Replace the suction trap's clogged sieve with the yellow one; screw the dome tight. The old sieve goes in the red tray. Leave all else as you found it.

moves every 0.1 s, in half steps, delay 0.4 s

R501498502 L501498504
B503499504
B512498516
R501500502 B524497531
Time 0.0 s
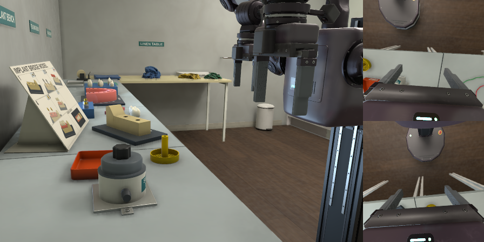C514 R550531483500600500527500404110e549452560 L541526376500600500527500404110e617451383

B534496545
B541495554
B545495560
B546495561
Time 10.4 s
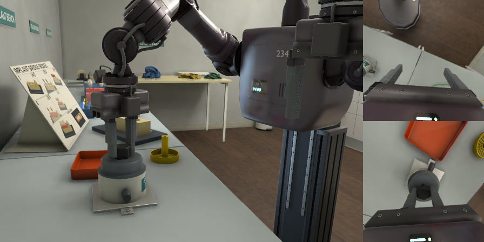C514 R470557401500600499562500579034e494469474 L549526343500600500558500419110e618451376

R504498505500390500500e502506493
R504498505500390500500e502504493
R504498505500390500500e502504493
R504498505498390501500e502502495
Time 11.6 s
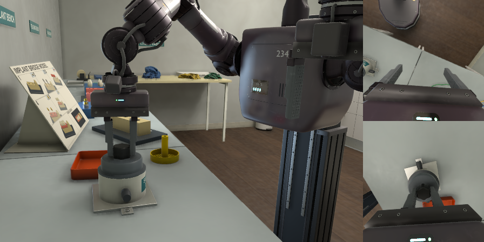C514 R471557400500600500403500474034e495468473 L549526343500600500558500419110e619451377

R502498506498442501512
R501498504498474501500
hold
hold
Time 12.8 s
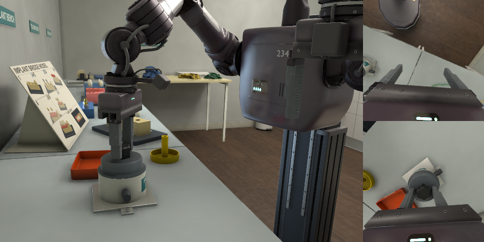C514 R471556400500600500477500403046e497466474 L549526343500600500558500419110e618451376

R500500504499604498500
R501498504500608500500
R501498504500610500500
R501498504500610500500
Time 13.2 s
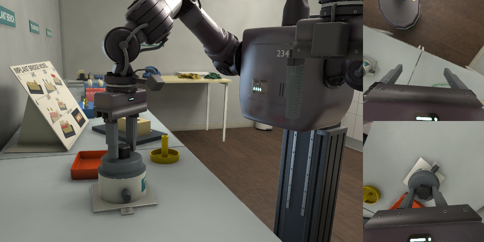C514 R471557401500600500444500417046e496467473 L549526343500600500558500419110e618451377

R501500504500608500500e499512492
R501500504500608500500e505502490
R501498504500610500500e503502492
R501498504500610500500e502506493
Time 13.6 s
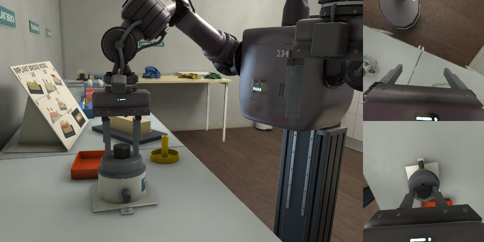C514 R471556401500600500401500486046e492473474 L549526343500600500558500419110e618451376

R501500504500608500500e502506493
R501500502500608500500e504502494
R501498504500610500500e503502492
R501498504500610500500e502506493
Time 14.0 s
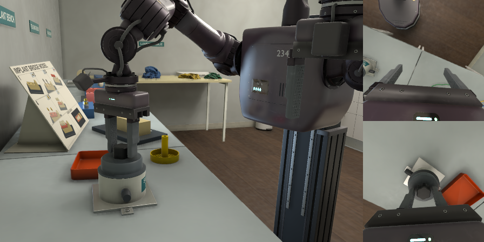C514 R471556401500600500423500564046e491474474 L549526343500600500558500419110e618451376

R501500504500610500500e502504495
R501500504500610500500e503504492
R501498504500608500500e502506493
R501498504500608500500e502504495
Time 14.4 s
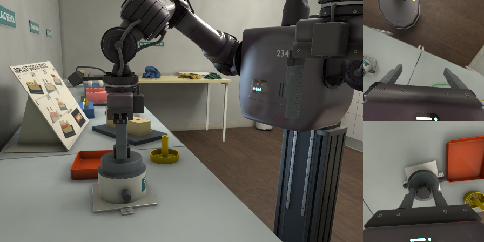C514 R471556401500600500495500600046e491474473 L549526343500600500558500419110e618451376

R500498504500610500500e504502494
R501498504500610500500e504502494
R501500502500610500500e502504495
R501500502500610500500e502506493
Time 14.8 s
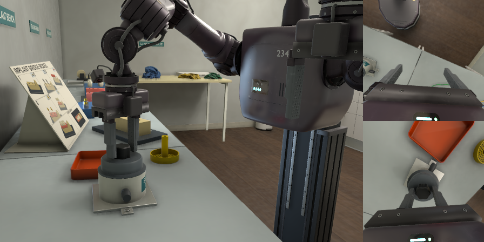C514 R471556401500600500571500571046e491474473 L549526343500600500558500419110e618451376

R501500504500606500500e500506496
R501498504500598500500e502504495
R501498504500584500500
R501498504500550500500e502506495
